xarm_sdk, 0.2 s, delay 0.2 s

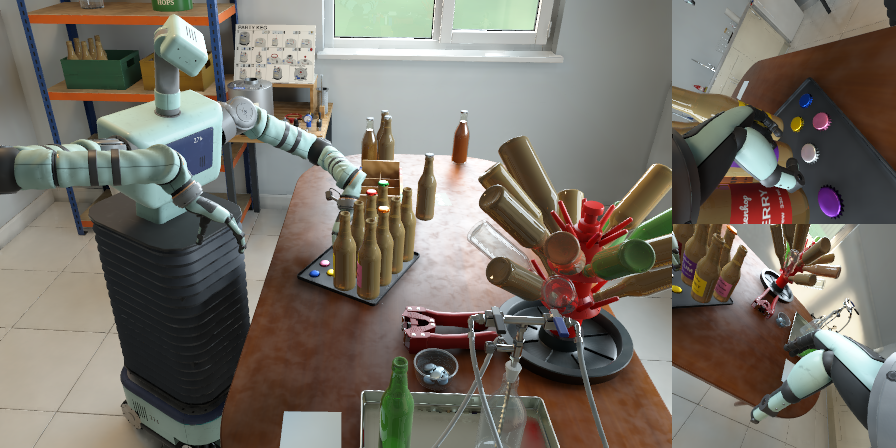R 469 -243 278, 0 0 -100, 94 34 1, 81, tips 13 -10 103, 18 89 104, 3 90 105. L 501 187 52, 13 3 -99, -22 97 0, 23, tips 13 -15 91, 13 -64 91, 6 -37 62. Base. Camera 1241 -951 899, -49 72 -49, 83 56 0
right.set_servo_cartesian([468.8, -242.7, 278.2, 179.7, -0.1, 109.8])
right.set_gripper_position(850)
right.move_thumb(12.6, -10.3, 103.3)
right.move_index(17.8, 89.0, 104.3)
right.move_middle(3.4, 89.6, 105.3)
left.set_servo_cartesian([501.1, 187.0, 51.8, 179.9, 7.7, -167.0])
left.set_gripper_position(240)
left.move_thumb(13.0, -15.0, 90.9)
left.move_index(13.4, -63.9, 91.4)
left.move_middle(5.6, -36.7, 62.1)
base.move(0.0, 0.0, 0.0)

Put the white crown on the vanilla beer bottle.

right.set_servo_cartesian([469.0, -242.8, 278.1, 179.7, -0.1, 109.8])
left.set_servo_cartesian([500.9, 186.8, 44.0, 179.9, 7.7, -167.0])
left.set_gripper_position(237)
left.move_thumb(13.0, -15.1, 90.9)
left.move_index(13.4, -64.3, 91.4)
left.move_middle(5.6, -36.7, 62.2)
